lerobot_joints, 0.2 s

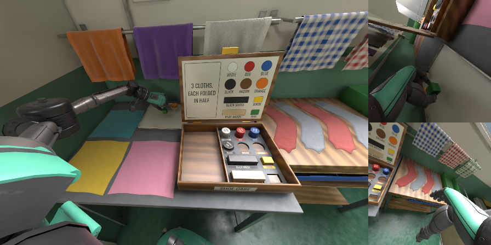R joints 50 113 -18 122 104 -68 24, 404 -377 339, 0 0 -100, 100 0 0, 96, tips 15 -12 123, 21 106 124, 4 106 125, -13 107 122, -28 104 102. L joints 79 62 -83 56 137 -55 -110, 618 428 56, 44 2 -90, -26 96 -11, 13, tips 15 -27 124, 15 -65 125, 7 -45 63, -10 -41 56, -22 -41 52. Torso joints 235. Base. Head 26 35. Camera 138 38 492, 65 36 -67, 43 -90 -6
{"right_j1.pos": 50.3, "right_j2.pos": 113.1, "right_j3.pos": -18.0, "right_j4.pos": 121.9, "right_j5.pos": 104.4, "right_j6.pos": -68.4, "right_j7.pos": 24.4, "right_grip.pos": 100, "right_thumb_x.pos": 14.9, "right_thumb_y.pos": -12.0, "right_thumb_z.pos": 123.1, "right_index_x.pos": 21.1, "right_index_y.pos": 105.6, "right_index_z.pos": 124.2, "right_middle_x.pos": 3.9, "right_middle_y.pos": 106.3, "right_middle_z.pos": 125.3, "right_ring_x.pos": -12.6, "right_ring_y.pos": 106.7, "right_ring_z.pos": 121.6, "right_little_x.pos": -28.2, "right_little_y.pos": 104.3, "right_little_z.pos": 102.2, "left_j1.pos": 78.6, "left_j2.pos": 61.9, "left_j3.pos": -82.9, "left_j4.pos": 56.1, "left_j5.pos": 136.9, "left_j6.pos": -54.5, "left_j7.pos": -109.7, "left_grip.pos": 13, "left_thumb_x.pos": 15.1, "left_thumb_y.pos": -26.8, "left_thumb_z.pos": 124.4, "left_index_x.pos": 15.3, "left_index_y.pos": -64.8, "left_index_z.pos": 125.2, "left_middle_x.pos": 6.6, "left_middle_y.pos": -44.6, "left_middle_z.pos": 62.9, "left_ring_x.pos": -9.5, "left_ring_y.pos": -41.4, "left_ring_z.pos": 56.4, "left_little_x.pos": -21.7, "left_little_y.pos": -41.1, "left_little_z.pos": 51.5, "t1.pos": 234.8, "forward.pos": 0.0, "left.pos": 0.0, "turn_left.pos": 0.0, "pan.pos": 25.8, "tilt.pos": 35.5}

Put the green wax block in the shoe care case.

{"right_j1.pos": 50.4, "right_j2.pos": 113.1, "right_j3.pos": -18.1, "right_j4.pos": 122.0, "right_j5.pos": 104.4, "right_j6.pos": -68.4, "right_j7.pos": 24.4, "right_grip.pos": 100, "right_thumb_x.pos": 14.9, "right_thumb_y.pos": -12.0, "right_thumb_z.pos": 123.1, "right_index_x.pos": 21.1, "right_index_y.pos": 105.6, "right_index_z.pos": 124.3, "right_middle_x.pos": 3.9, "right_middle_y.pos": 106.3, "right_middle_z.pos": 125.3, "right_ring_x.pos": -12.6, "right_ring_y.pos": 106.7, "right_ring_z.pos": 121.6, "right_little_x.pos": -28.2, "right_little_y.pos": 104.3, "right_little_z.pos": 102.2, "left_j1.pos": 77.3, "left_j2.pos": 72.0, "left_j3.pos": -82.2, "left_j4.pos": 72.3, "left_j5.pos": 135.8, "left_j6.pos": -51.4, "left_j7.pos": -105.7, "left_grip.pos": 0, "left_thumb_x.pos": 16.1, "left_thumb_y.pos": -38.9, "left_thumb_z.pos": 121.4, "left_index_x.pos": 17.0, "left_index_y.pos": -52.6, "left_index_z.pos": 122.0, "left_middle_x.pos": 6.6, "left_middle_y.pos": -44.6, "left_middle_z.pos": 62.8, "left_ring_x.pos": -10.5, "left_ring_y.pos": -42.3, "left_ring_z.pos": 55.6, "left_little_x.pos": -21.6, "left_little_y.pos": -42.0, "left_little_z.pos": 50.7, "t1.pos": 234.8, "forward.pos": -0.1, "left.pos": 0.0, "turn_left.pos": 0.0, "pan.pos": 25.8, "tilt.pos": 35.4}
